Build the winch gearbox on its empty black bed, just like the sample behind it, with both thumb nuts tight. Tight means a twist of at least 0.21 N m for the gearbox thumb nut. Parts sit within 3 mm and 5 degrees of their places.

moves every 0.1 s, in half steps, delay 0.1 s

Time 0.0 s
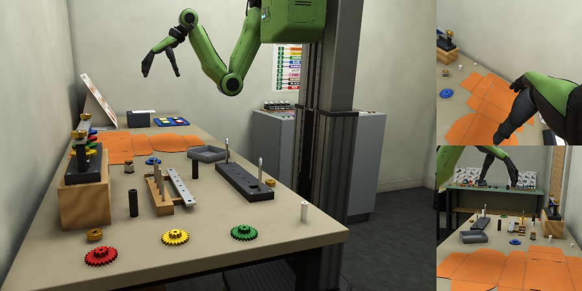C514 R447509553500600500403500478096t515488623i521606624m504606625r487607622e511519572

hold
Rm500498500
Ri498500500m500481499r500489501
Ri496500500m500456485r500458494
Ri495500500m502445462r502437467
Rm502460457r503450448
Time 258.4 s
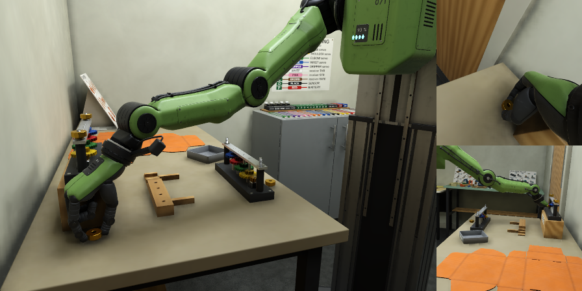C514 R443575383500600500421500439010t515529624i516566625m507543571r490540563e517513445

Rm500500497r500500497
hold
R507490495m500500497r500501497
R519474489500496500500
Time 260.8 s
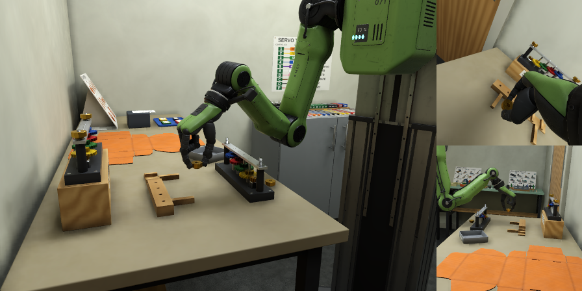C514 R488556430500600500412500452011t516529624i516566625m507545562r490543556e552547486

B500500507
B500500519
B500500533
R501500497 B500500546
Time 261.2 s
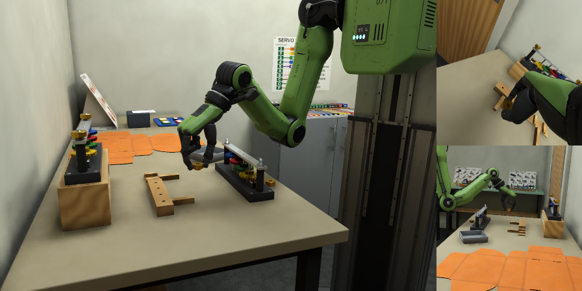C514 R489556425500600500414500449011t516529624i516566625m507545562r490543556e551547484

R501500496 B500500556
B500500565
B500500571
B500500576
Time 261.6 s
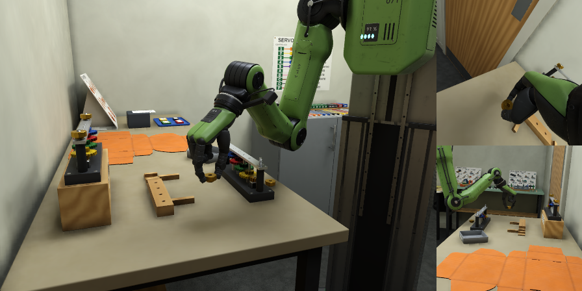C514 R498556405500600500424500435011t516529624i516566625m507545562r490543556e549547474

B500500579
B500500579
B500500576
B501500571
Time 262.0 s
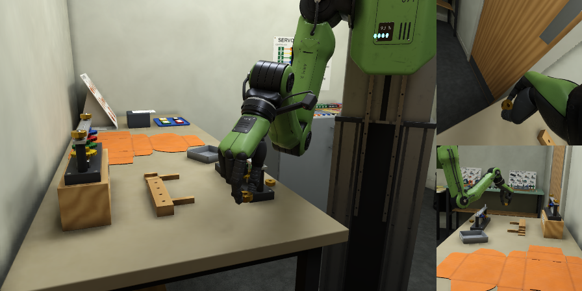C514 R515556380500600500440500420011t516529624i516566625m507545562r490543556e549547460

B501500564
B500500555
B500500545
B500500533
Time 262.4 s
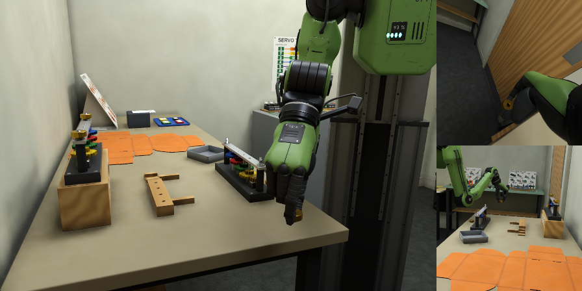C514 R532556364500600500456500410011t516529624i516566625m507545562r490543556e551547448

B500500520
R498500501 B499500507
R499500503 B494500500
B484500498
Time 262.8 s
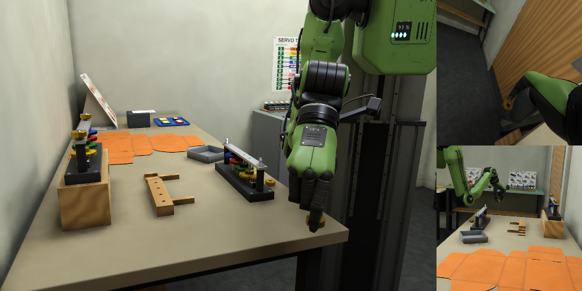C514 R537556360500600500460500408011t516529624i516566625m507545562r490543556e553547444

B473500499
B462500499
B454500499
Rt500513496 B446500499
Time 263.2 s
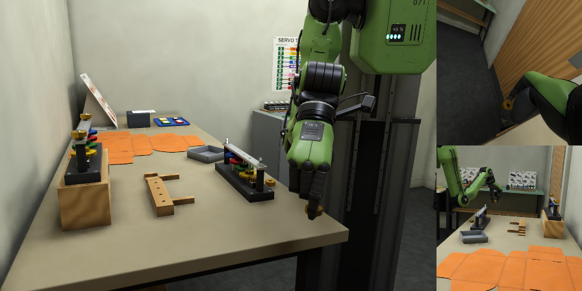C514 R540556373500600500460500408011t516529624i516566625m507545562r490543556e555547454

B440500499
B435500499
B431500500
B430500500
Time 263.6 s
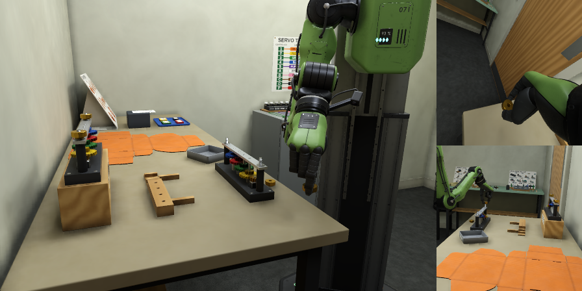C514 R545556398500600500460500408011t515529624i516566625m507545562r490543556e560547478

B430500501
Rt503513496 B432500501
B437500501
B442500500
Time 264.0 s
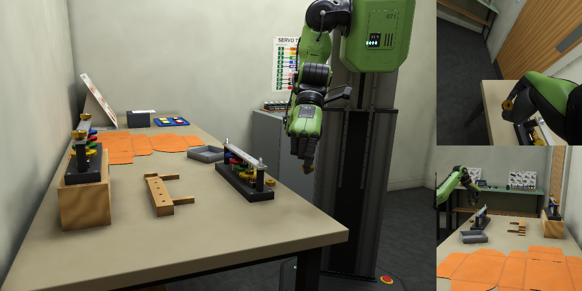C514 R552556427500600500460500408011t515529624i516566625m507545562r490543556e567547507

B448500500
R499500498 B456500500
B465500500
B475500500
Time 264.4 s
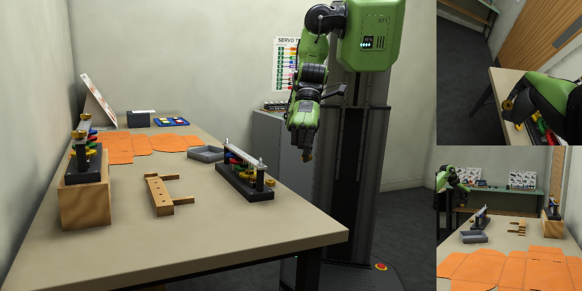C514 R557556447500600500460500408011t516529624i516566625m507545562r490543556e572547529

B485500500
B495500498
B500500487
B501500469
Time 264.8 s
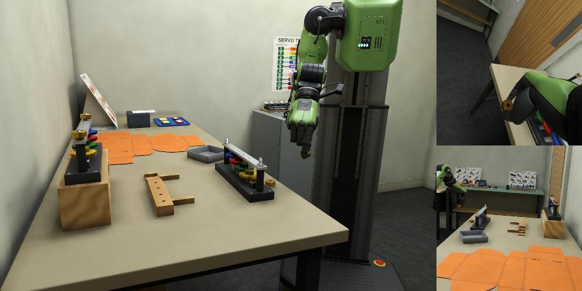C514 R557556453500600500460500408011t516529624i516566625m507545562r490543556e574547536

R498500501 B500500452
B500500440
B500500436
R500500500 B500500438
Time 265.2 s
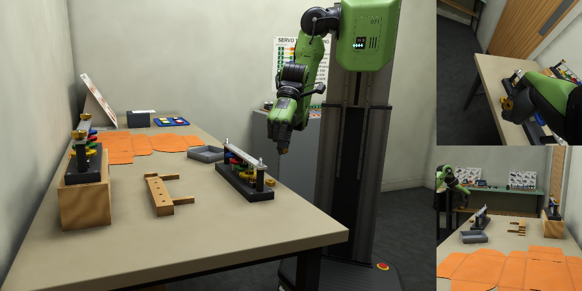C514 R542556465500600500447500415011t516529624i516566625m507545562r490543556e571547543

B500500447
B500500462
B500500481
R502500499
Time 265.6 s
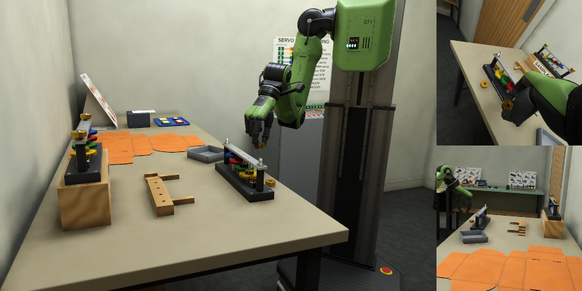C514 R530556478500600500436500423011t516529624i516566625m507545562r490543556e570547553

R501500497
hold
R500498500
hold
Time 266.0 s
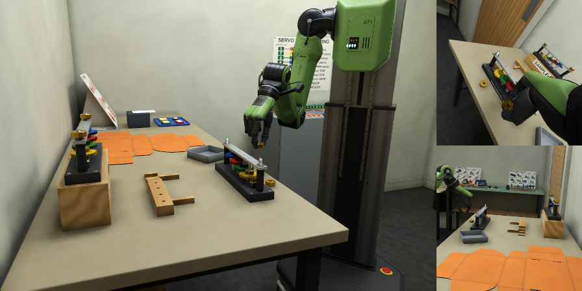C514 R530556478500600500436500424011t516529624i516566625m507545562r490543556e570547554

hold
R497490473500494500500
R495482443500488500500
R491476414501482502500
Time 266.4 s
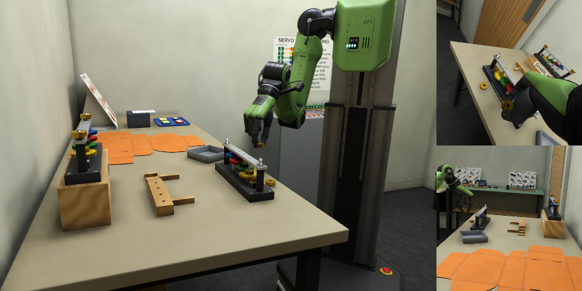C514 R530555475500600500438500422011t516529624i516566625m507545562r490543556e570547552

R490472398501478502500
R489468389499478503500
R489470389499478503500
R489476389499478504500
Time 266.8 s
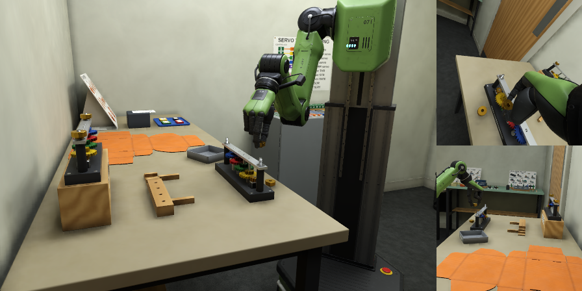C514 R528549453499600500450499413011t516529624i516566625m507545562r490543556e567541532

R490482391499480503500
R492496410499486503500
R494508434498492501500
R497510467
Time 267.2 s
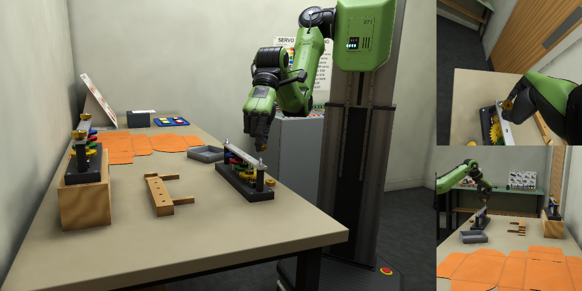C514 R525547433497600500462499408011t516529624i516566625m507545562r490543556e565531515

hold
R502502499498500501500
hold
hold
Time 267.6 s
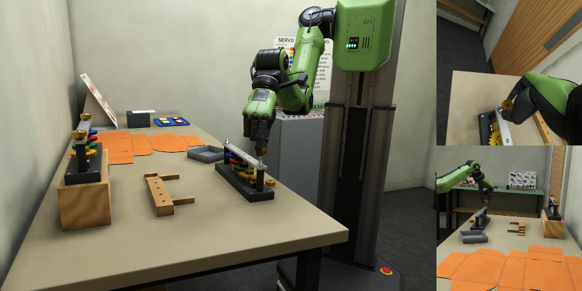C514 R525548430497600499462498407011t516529624i516566625m507545562r490543556e564529512

R499504503499504498500
R499506503498508494500
R498508501498508494500
R500510500499506496500
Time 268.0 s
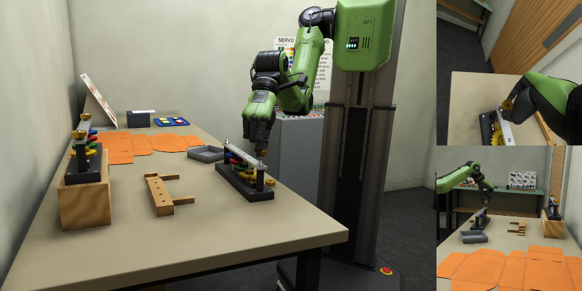C514 R525549430499600499459498409011t516529624i516566625m507545562r490543556e564529513

R500510500
R500508500
R500508500
R500510500
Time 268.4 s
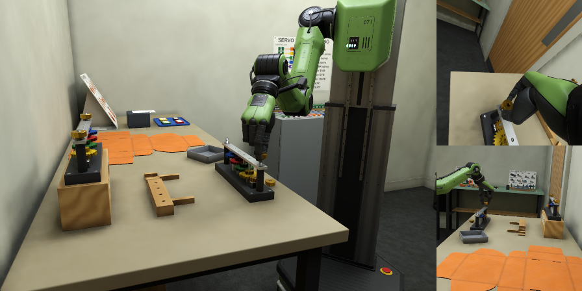C514 R525551430500600498457499410011t516529624i516566625m507545562r490543556e564530513

R500510500
R500508500
hold
hold
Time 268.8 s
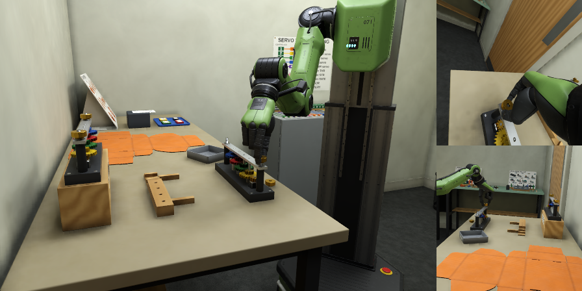C514 R525553430500600498457499410011t516529624i516566625m507545562r490543556e565530514

R500500500
hold
Rt501510498i501490498
Rt500503499i500496499
Rt500499500i500501500
Rt500498500i500502500
Rt500497500i500503500
Rt500496500i500504500
Rt500493500i500505500m500499505r500498504
Ri500504500m500499506r500497506
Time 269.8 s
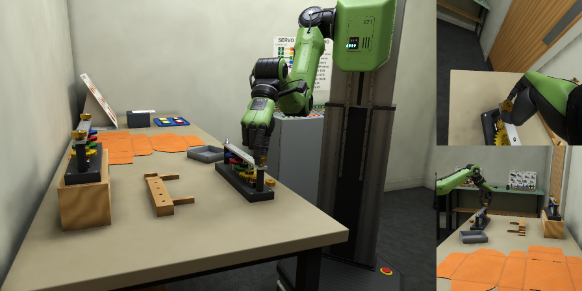C514 R525553430500600498457499410018t515524624i515570625m507545562r490543556e565530514

Ri500503500m500500506r500497507
Rm499500506r500499506
Rm499499505r500500504
Rm500499504
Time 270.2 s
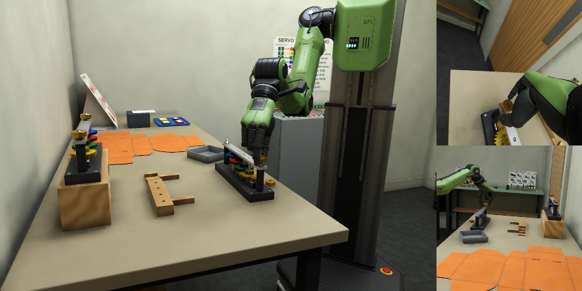C514 R525553430500600498457499410024t515520624i515574625m506544571r490540564e565530514

Rm500500502r500500501
Rr500500501
Rm500500501
R501500502
R500500513
R498502526503502501500
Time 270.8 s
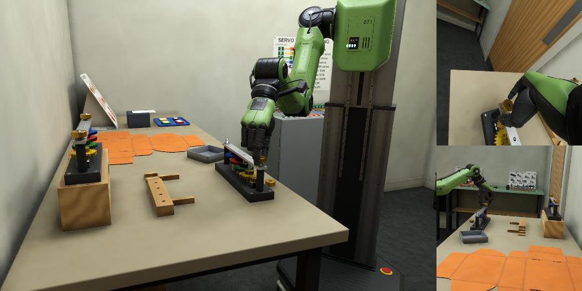C514 R525553430500600498457499410024t515520624i515574625m506543574r490540566e565530514

R498502530
R497500529502504499500
R500500525
R503500520500502500500i500493500
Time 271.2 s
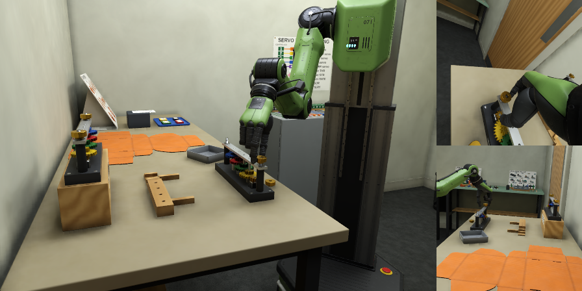C514 R524553436500600499455499411027t515520624i515580626m506544574r490540566e565533518

R508502516i500492499
R513502512i501491499
R515500507502498499500i502491499
R520500504502496499500
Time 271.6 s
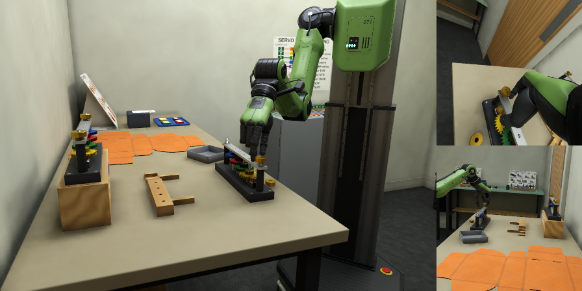C514 R525553439499600499455499411025t515519624i514576625m506543574r490540566e566535520

R523500498500494500500i502493500
R528502495500492500500
R526502489502492499500i502499500
R522502484502492499500i501504501
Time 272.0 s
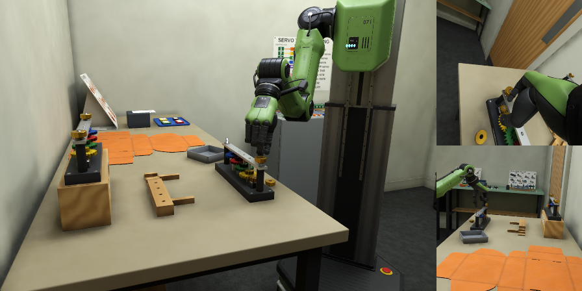C514 R529553440499600499458499409020t515519624i515566624m506543574r490540566e568536521

R515502482500492500500i501506501
R510502482500494500500i500508501
R506502481i499510501
R502502480i499511501
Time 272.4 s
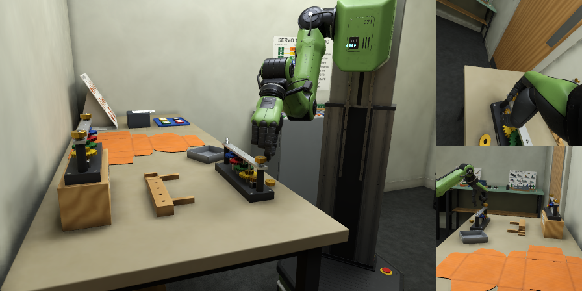C514 R532553437500600499462499407021t515520624i517567624m506544574r490540566e570535519

R494502483i499511501
R489502487i498510501
R484500491500502500500
R481500494500504500500
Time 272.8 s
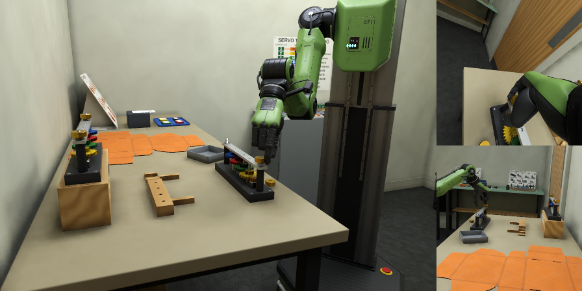C514 R531553434500600500462500407025t515520624i516576626m506544574r490540566e569534517

R477500500500506500500i498503500
R476500504500508500500i498500500
R478500510500508500500i498497500
R483500512500506500500i498494500
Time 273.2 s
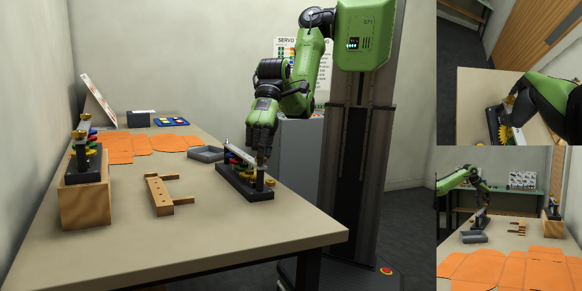C514 R527553433500600500459500409029t515519624i515583626m506544574r490540566e567533516

R488500513500506500500i499492499
R491500516500506500500i500490499
R495500517i501489499
R500500517i501489499
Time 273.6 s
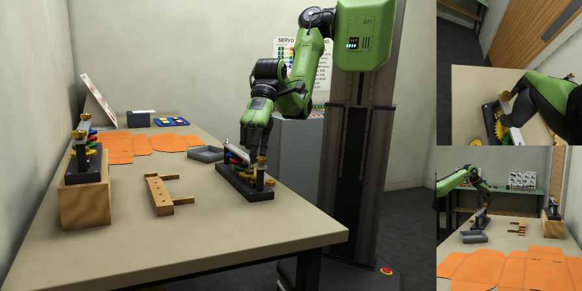C514 R524553436500600499455499411027t515519624i513580625m506544574r490540566e565533518

R507500514i502490499
R511500513i502491499
R515500507500498500500i502492499
R520500504500496500500
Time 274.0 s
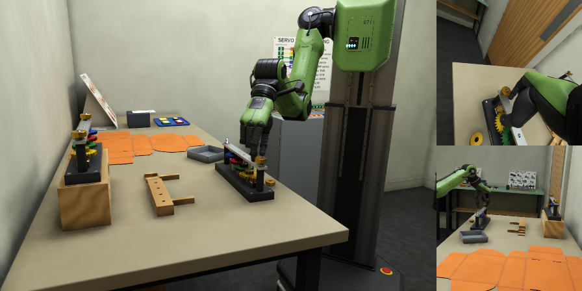C514 R525553439499600499455499411024t515519624i514573625m506543574r490540566e566535520

R523500498500494500500i501496500
R523500494500492500500
R522502490502492499500i501502501
R521504486502494499500i501505501
